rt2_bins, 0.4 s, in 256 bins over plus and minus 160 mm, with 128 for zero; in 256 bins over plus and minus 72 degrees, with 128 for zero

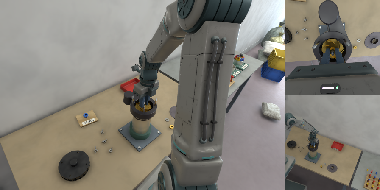R 388 -248 999, 0 0 -100, -9 -100 0, 18. Base. Camera 65 210 1529, 45 -61 -65, -75 -66 10

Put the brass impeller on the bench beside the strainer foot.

0 128 128 139 128 128 128 255 128 128 128
